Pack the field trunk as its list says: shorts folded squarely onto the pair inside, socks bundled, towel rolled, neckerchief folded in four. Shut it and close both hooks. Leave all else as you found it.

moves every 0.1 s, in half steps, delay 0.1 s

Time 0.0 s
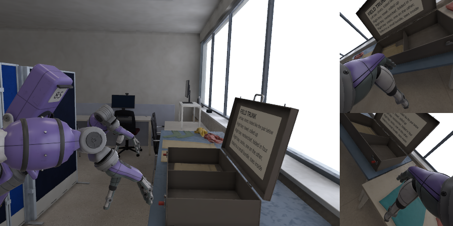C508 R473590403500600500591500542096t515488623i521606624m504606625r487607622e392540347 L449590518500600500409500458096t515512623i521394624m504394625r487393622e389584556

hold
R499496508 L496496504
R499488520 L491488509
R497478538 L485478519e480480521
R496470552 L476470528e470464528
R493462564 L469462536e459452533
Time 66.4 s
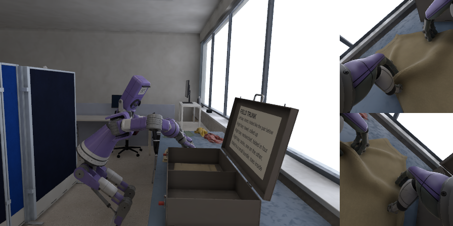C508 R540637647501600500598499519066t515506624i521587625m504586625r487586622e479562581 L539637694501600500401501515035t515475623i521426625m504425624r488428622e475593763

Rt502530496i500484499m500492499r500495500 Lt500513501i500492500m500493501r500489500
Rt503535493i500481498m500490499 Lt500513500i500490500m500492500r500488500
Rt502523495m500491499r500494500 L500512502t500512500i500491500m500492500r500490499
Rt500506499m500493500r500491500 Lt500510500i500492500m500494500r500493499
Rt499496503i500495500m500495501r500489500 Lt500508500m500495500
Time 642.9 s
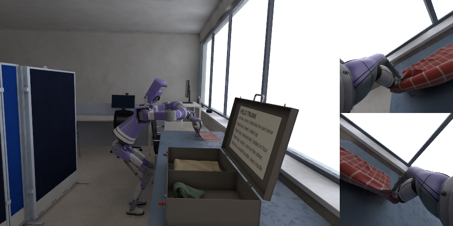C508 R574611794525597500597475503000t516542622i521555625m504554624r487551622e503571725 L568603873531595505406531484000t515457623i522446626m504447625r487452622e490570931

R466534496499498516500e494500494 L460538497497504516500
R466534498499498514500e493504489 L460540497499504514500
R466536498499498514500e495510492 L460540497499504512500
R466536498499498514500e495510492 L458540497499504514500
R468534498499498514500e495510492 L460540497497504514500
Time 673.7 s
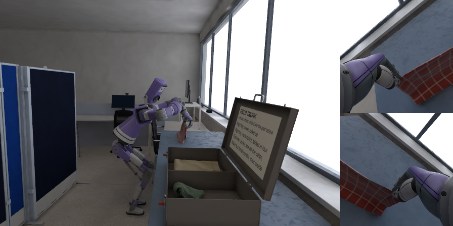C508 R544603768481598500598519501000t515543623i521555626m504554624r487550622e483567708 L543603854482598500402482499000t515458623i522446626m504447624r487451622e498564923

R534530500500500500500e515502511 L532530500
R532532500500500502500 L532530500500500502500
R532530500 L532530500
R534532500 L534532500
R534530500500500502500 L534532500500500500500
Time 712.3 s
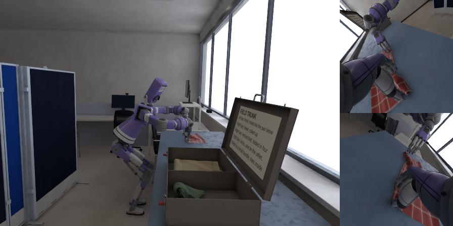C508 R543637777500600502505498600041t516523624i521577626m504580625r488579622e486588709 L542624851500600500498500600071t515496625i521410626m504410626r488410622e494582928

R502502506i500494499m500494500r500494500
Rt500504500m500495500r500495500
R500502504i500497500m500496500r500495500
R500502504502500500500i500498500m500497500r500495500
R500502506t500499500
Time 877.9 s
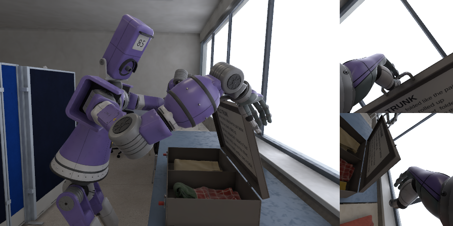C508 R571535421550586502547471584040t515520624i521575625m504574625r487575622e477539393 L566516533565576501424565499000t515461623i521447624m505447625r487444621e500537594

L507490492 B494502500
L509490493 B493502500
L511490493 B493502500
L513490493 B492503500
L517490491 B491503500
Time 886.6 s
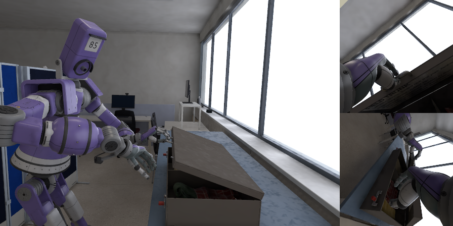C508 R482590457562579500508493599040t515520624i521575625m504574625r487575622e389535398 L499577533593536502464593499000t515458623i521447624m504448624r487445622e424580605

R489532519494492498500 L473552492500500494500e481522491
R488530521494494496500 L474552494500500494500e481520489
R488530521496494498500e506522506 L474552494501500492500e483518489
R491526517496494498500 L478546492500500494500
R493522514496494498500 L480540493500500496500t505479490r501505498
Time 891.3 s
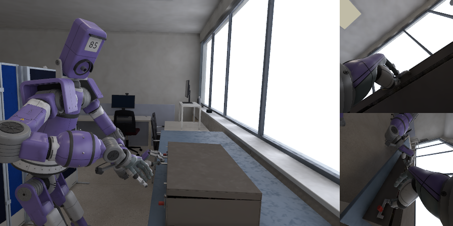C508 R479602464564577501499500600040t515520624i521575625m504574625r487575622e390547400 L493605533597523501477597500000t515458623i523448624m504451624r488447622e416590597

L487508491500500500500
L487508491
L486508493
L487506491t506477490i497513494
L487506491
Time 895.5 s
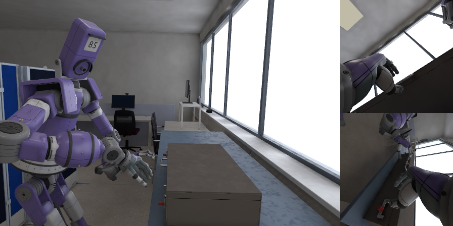C508 R478602464564577501499500600040t515520624i521575625m504574625r487575622e390547400 L478607534597523502477597501038t515480625i521426626m504426625r487425622e409591602

L494496556524510506500
L495498566524510506500e493450576
L495500570524510506500e491446574
L495498570524508506500e487444569
L495498570524508506500e481442563
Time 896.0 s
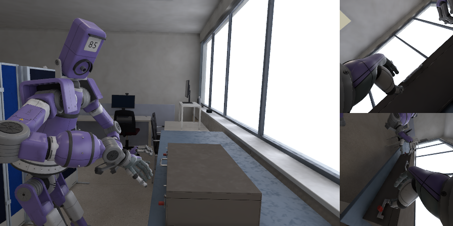C508 R478602464564577501499500600040t515520624i521575625m504574625r487575622e390547400 L475606549596528499472593522039t515480625i521426626m504426625r487425622e406580620

L495498568522508506500e480440559
L497500570522508508500
L497504570522508508500
L499504570522508506500
L499506570522508506500
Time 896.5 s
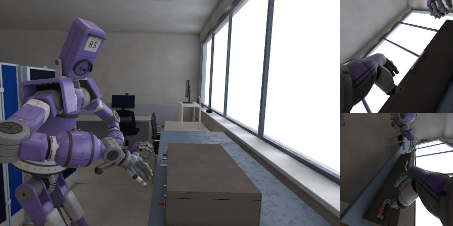C508 R478602464564577501499500600040t515520624i521575625m504574625r487575622e390547400 L473606568594535499469585543039t515480625i521426626m504426625r487425622e400565636

L501508570522508506500
L501512568522508506500
L501512566520508505500
L501512568520508507500
L501512568520508507500
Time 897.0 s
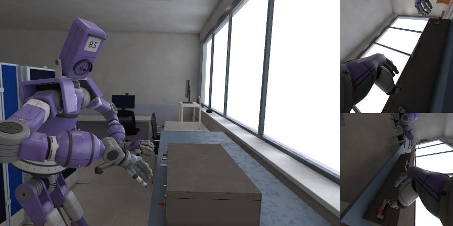C508 R478602464564577501499500600040t515520624i521575625m504574625r487575622e390547400 L474609586592539499470573561039t515480625i521426626m504426625r487425622e394552643

L501512568520508505500
L501512568520508505500
L501512568522506506500
L502510560520506505500
L501508548514506505500
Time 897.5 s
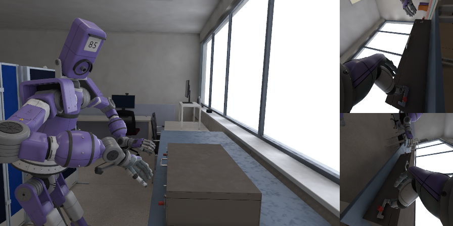C508 R478602464564577501499500600040t515520624i521575625m504574625r487575622e390547400 L474613604590544500471558576039t515480625i521426626m504426625r487425622e389543647

L501506536510504505500
L500504524508502503500
L501502512
L500500504
hold
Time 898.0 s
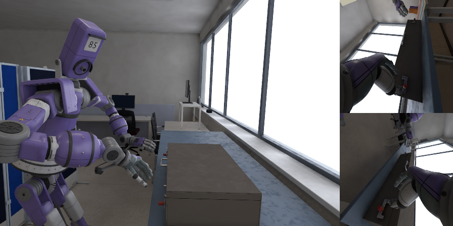C508 R478602464564577501499500600040t515520624i521575625m504574625r487575622e390547400 L474614613588547501472550582039t515480625i521426626m504426625r487425622e388541648

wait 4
L500498498
hold
hold
hold
Rt500499500i500501500
Rt500492501i499509501m500492497r500494498
Rt500481501i497520501m501478480r501480487
Rt500474500i495525499m502471460r502465464
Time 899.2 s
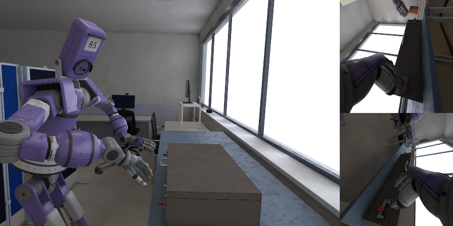C508 R478602464564577501499500600042t515518625i521577626m504573625r487574621e390547400 L474614613588547502472551582039t515480625i521426626m504426625r487425622e388541648

Rt500476498i495521497m502479455r502472455
Ri497512497m501492472r502486463
Rr501500480
Rm500500496r500501491
hold
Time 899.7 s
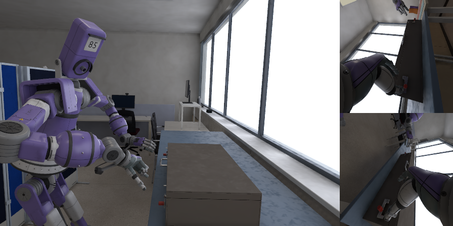C508 R478602464564577501499500600071t515489623i515605624m506544577r490539571e390547400 L474614613588547502472551582039t515480625i521426626m504426625r487425622e388541648

Rr500500498
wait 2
Lt500501500i500499500
Lt500505500i500494501m500505497r501502499
Lt500514501i498484501m500520485r501516492
Lt500524500i496478500m501527469r502530476
Lt500526498i495478498m502523456r502531457
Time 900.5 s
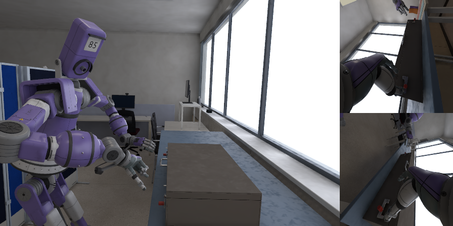C508 R478602464564577501499500600071t515488623i515606624m506544574r490540566e390547400 L474614613588547502472551582044t515485625i521419627m504434621r488430620e388541648

Lt500519497i496484497m502512469r503518456
Lm501503485r502505471
Lm500501494r500501490
Lm500500495r500500495
Li500499500
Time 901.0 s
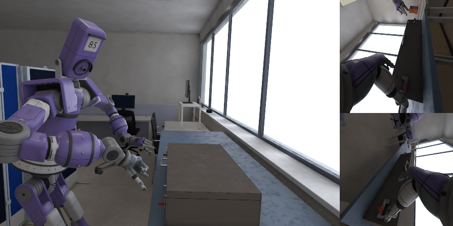C508 R478602464564577501499500600071t515488623i515606624m506544574r490540566e390547400 L474614613588547502472551582071t515512623i515395624m506457578r491460569e388541648

hold
hold
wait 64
Rt500503501i500498501 Lt500498501i500501500
R500502500t500510502i500488502 Lt500489501i500506501
R502504498t500515501i500483502 L502502500502502500500t500483501i500511501
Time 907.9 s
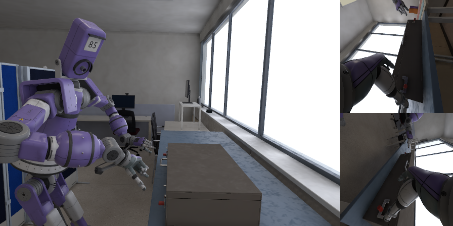C508 R478602464564577501499500600070t515489624i515605624m506544574r490540566e390547400 L474614613588547502472551582069t515511623i515398625m506457574r490460566e388541648

R504506496500500498500t500513500 L504502500504502500500i500509500
R506508496500500496500t500509499i500490499 L506502500504502500500t500489500
R506510496500500496500t500509500i500490500 L508502501504502500500t500488500i500507499
R506510496500500496500t500513500i500489500 L508502503504502500500t500486500i500510499
R506508494t500513500i500488500 L508502503504502498500t500488500i500511500
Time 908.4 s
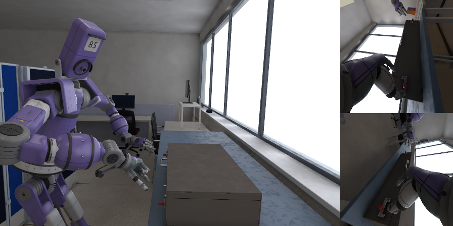C508 R480604463566575501499500600040t515508624i515582625m506544574r490540566e390548400 L475614613588547501473548584039t515489624i515413626m506457574r490460566e388541647

R504508494500500498500t500510500i500495500 L508502501506502498500t500491500i500512500
R506510494500500496500t500507500i500495500 L506502500506502500500t500499500i500504500
R506510496500500496500t500501500i499497500 L506502500504504500500t501487497i501516497m500500498r500500498
R506510496500500496500t500502500 L506504500504504500500t500499500i500503500m500499500r500500501
R504508494t501506499i501492499r500500499 L506504500504502500500t500493499i500508499r500499500
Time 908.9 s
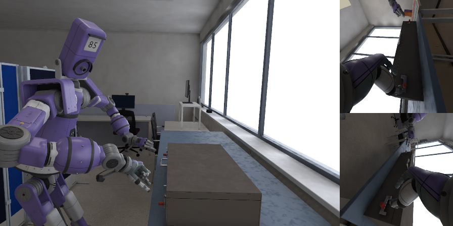C508 R481606462568573501499500600023t515520624i515573626m506543574r490540566e390550401 L477615613589546501476544586016t515475623i516430624m506457573r490460565e389541647

R504508494498500498500t500501500i500499500 L506502502504502500500t501483496i502518496m500500498r500499498
R506508496498500496500t500501500 L506502502506502500500t500498500i500503500m500500501r499500500
R506510496500500496500 L506502500506502500500t500508502i499493502r500501501
R506510494t500499500 L508502501504502498500
R506508494500500498500 L508502501504502498500i499493501
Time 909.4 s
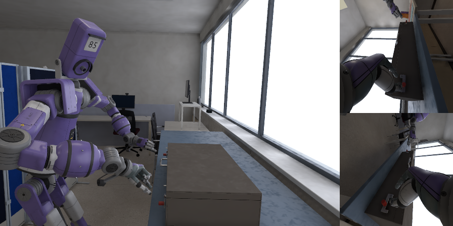C508 R483609461570571501499500600020t515523624i515571626m506543574r490540566e390552402 L479616613589546502477540589014t515473624i516433625m506456574r490460566e390542647

R506508496500500496500 L506502500504502500500
R506510496500500496500 L506502500504502500500
R506510494500500496500 L506502500504502500500
R504510494500500496500 L508504501506504500500
R504510496500500496500 L508504501506504500500
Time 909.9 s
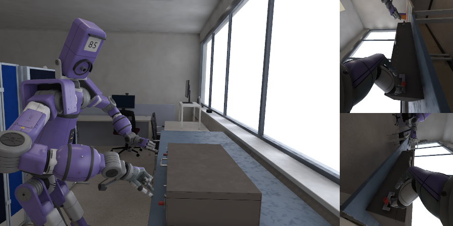C508 R485611460572569501498500600020t515522624i515571626m506543574r490540566e390555403 L481616614589546502479537591021t515478625i515429625m506456575r490460566e391542647

R506510496500500496500 L508504501506504500500
R506508496498500496500 L508502501506502498500
R506508496498500496500 L508504501506502498500
R506508496500500496500 L508504503504502500500
R508508497 L510504503504502500500
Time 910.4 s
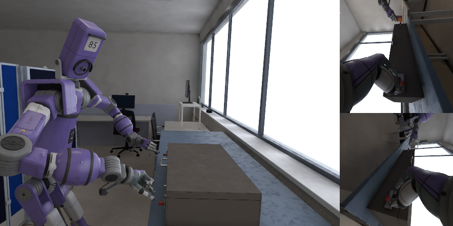C508 R486613459575566501498500600020t515522624i515571626m506543574r490540566e389558404 L483617614589545502482532593021t515478625i515429625m506456575r490460566e392543646

R508508497 L510504501
R508508499 L508504499
R508510499 L508504499
R508508499 L508504501e512500497
R508508499 L510504501
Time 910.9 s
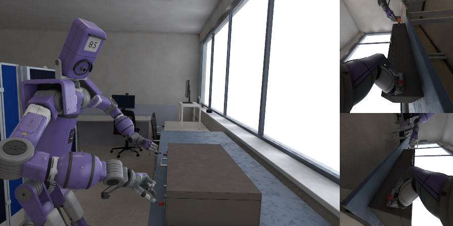C508 R488616458575566501498500600020t515522624i515571626m506543574r490540566e390561405 L485618614589545502483531594021t515478625i515429625m506456575r490460566e394545646

R508508499 L510502501
R508510499 L508506501
R508508499 L508504501
R508508501 L508504501
R508506501 L510504501
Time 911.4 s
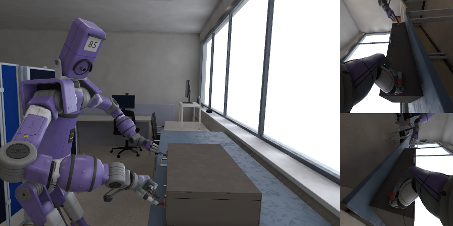C508 R491618458575566501498500600020t515522624i515571626m506543574r490540566e391564407 L488619614589545501483531594021t515478625i515429625m506456575r490460566e396545645

R508506499 L510504501
R508508499 L510506499
R508508501 L510506501
R510508501 L510506501
R510508501 L510504501
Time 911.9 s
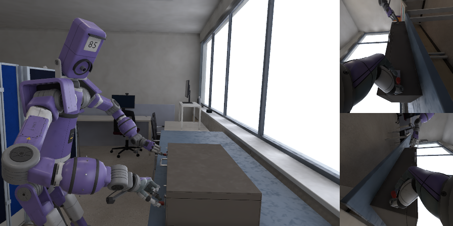C508 R493620458575566501498500600020t515522624i515571626m506543574r490540566e392566409 L490621614589545502483531594021t515478625i515429625m506456575r490460566e399547644

R508508501 L510504499
R506506500 L508504501
R504504500 L506504500
R502502500
hold
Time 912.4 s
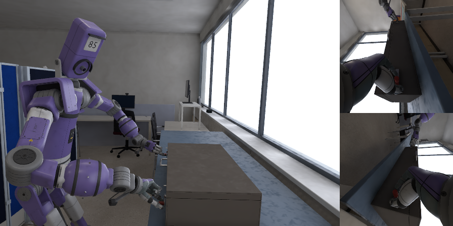C508 R495621458575566501498500600020t515522624i515571626m506543574r490540566e394568411 L492622614589545502483531594021t515478625i515429625m506456575r490460566e400548643

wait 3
R502500500
hold
R502502502
hold
hold
R498498498t500501500i500498500 L502498498t500497500i500501500
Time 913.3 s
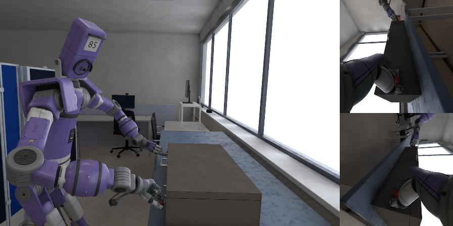C508 R495622458575566501498500600020t515522624i515571626m506543574r490540566e394569411 L492622614589545502483531594021t515478625i515429625m506456575r490460566e400548643

R494496496500502498500t500505500i500494500 L504498496500502500500t500493500i500505500
R494496496
Rt500504500i500494500 Lt500494500i500505500
Rt500504500i500494500 Lt500495500i500505500
Rt500504500i500494500 Lt500495500i500505500
